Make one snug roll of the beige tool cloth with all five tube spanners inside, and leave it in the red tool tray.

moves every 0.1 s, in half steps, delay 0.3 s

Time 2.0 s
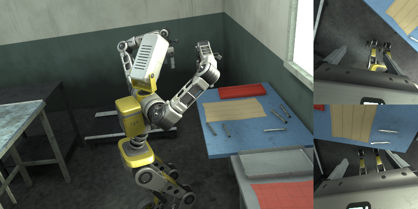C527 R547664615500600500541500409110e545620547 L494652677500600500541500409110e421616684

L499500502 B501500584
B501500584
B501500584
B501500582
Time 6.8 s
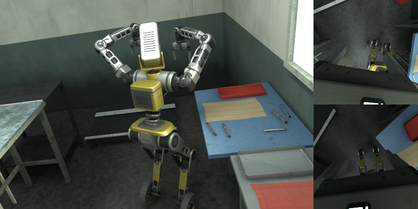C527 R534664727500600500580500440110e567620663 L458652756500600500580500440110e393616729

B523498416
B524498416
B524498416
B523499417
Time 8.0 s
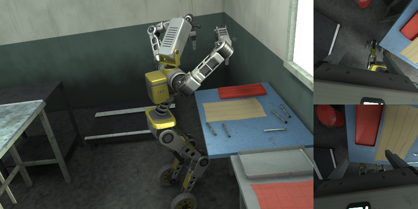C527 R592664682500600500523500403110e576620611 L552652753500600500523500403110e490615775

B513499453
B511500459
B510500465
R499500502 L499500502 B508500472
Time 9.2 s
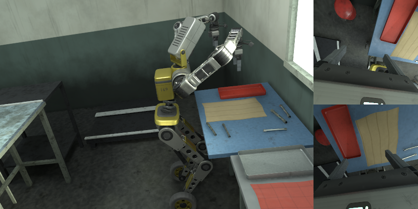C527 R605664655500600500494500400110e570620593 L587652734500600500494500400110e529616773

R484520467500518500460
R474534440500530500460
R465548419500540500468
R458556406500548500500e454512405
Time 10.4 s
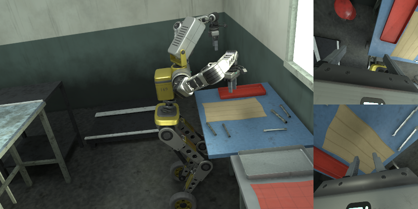C527 R586689613500600500428500431040e545633550 L587652734500600500494500400110e529616773

R456560400498550501500
R457558404498550501500
R459554411498546501500
R469540430498534499500
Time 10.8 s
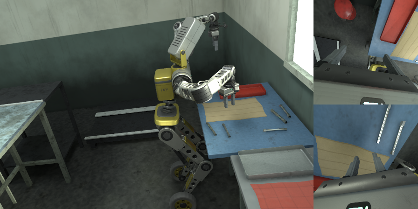C527 R575704589500600501405500468040e525654537 L587652734500600500494500400110e529616773

R480526451498522499500e450546501
R490512475498512501500
hold
hold
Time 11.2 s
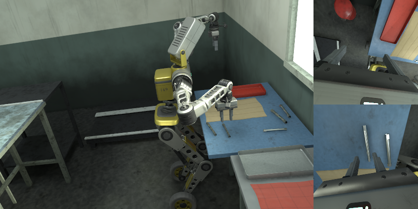C527 R568713575501600501400501493040e509672535 L587652734500600500494500400110e529616773

hold
R500510500500500500495
R499522498500502500500
R497538497
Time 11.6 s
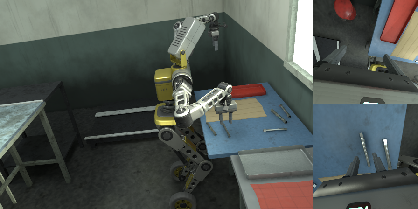C527 R568714573500600500400500496040e508672535 L587652734500600500494500400110e529616773

R496548499500502500500
R496544499
R498534499500502500500
R500522500
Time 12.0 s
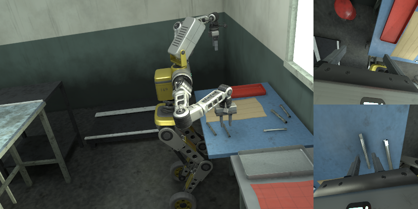C527 R567720573500600500400500497035e506673535 L587652734500600500494500400110e529616773

R500512500
hold
R500502500
hold
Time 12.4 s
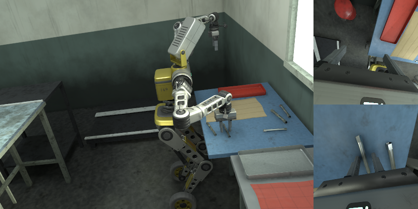C527 R567726573500600500400500498035e506673535 L587652734500600500494500400110e529616773

hold
R500504500
R500506500
R500508500
R500510500
R500512500
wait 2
R500508500
R500504500
R500500500
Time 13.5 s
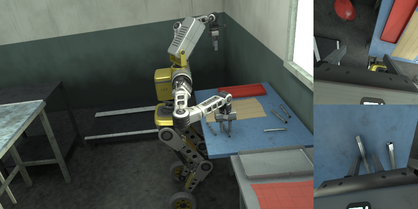C527 R567726573500600500400500498035e506673535 L587652734500600500494500400110e529616773

R500498500500500500500
hold
R500498500
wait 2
R500500500500500500465
hold
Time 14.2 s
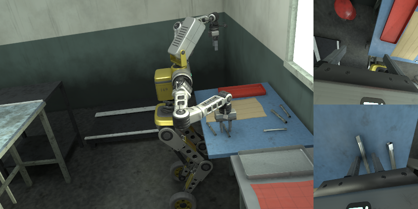C527 R567726573500600500400500498035e506673535 L587652734500600500494500400110e529616773

hold
hold
hold
hold
R500486500
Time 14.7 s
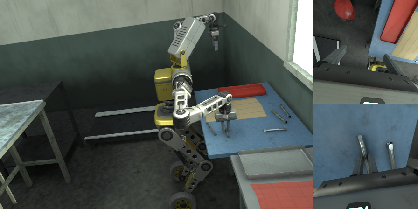C527 R567726573500600500400500498015e506673535 L587652734500600500494500400110e529616773

R499472502
R502458517
R507454537500502500500
R511462569
R514476597500504500500
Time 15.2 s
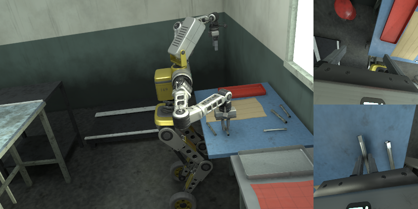C527 R567719575500600500400500499015e507672535 L587652734500600500494500400110e529616773

R515486616500504500500
R516492622502504501500
R515494626502506501500e638420557
R517494626e635428577
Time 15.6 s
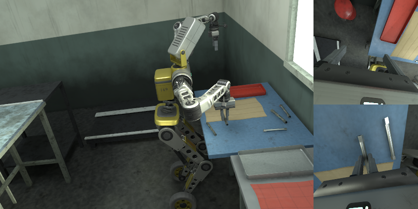C527 R570714596500600499400500501015e527659536 L587652734500600500494500400110e529616773

R518496620502504499500e621444590
R515504609502504499500e602462591
R511522585e579484577
R509540560502502501500e559504559
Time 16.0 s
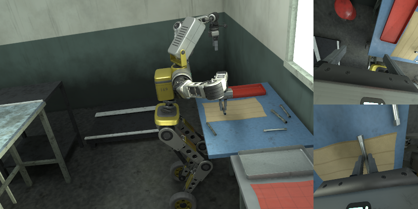C527 R573713619500600499400500504015e555644552 L587652734500600500494500400110e529616773

R506548533
R503546513
R501534504
R499520502
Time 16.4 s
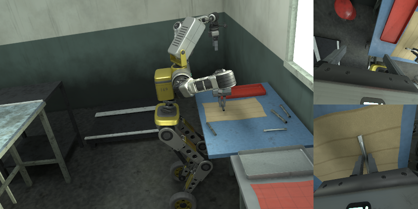C527 R575721633500600499400500506015e569643565 L587652734500600500494500400110e529616773

hold
R501502498
hold
hold
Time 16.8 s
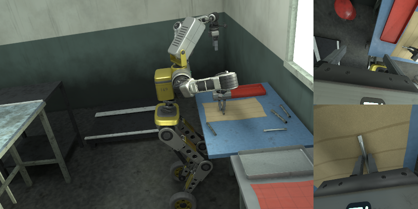C527 R575726634500600500400500506015e571646566 L587652734500600500494500400110e529616773

R500500500500500500520
hold
hold
hold
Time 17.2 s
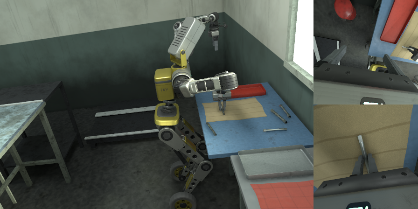C527 R575726633500600500400500506020e571646566 L587652734500600500494500400110e529616773

R500498500
R500490500
R502478501
R505464497
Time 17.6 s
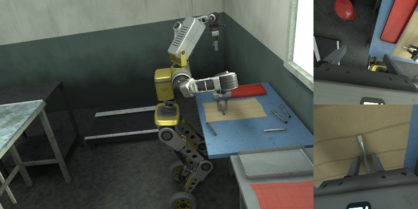C527 R575726633500600500400500506035e571646566 L587652734500600500494500400110e529616773

R515456491501498498500
R537462479501496498500
R562474462501496496500e474496474
R585486450500494494500
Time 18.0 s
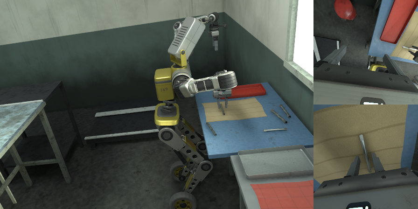C527 R578718632501600500400501505035e568643564 L587652734500600500494500400110e529616773

R602494442500492492500
R607498437500490494500
R608500435500490494500
R607498437500490492500e499510496
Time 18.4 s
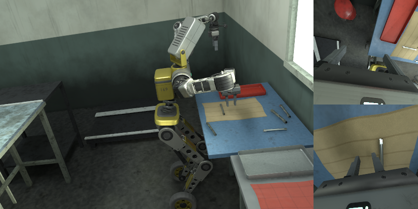C527 R594715623505600501400505501035e563644558 L587652734500600500494500400110e529616773

R607498437499490489500
R609498438499492489500
R607500437498492491500
R604500440498490491500
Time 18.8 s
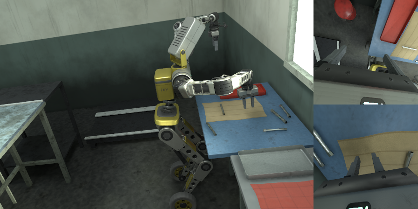C527 R617714609510600501401510493035e563647556 L587652734500600500494500400110e529616773

R595498446500492492500
R573498459500494494500
R548500473499496496500
R525500490
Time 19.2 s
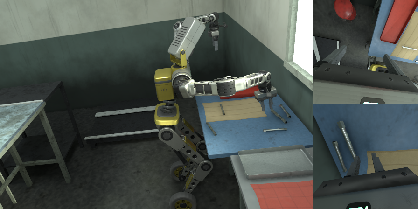C527 R639714595515599502402515487035e568651560 L587652734500600500494500400110e529616773

hold
hold
hold
R504514499499500502500
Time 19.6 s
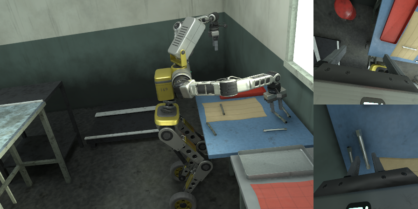C527 R645714592516599502402516486035e570653562 L587652734500600500494500400110e529616773

R511530499499502504500
R515546500500502508500
R516552500500502508500
R510542501500502506500
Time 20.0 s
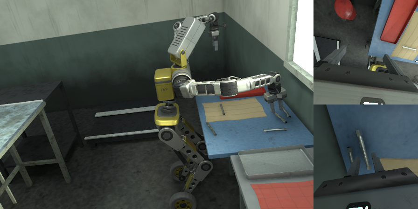C527 R646717592515599501402515486035e572654564 L587652734500600500494500400110e529616773

R504524501
R502510501
hold
hold
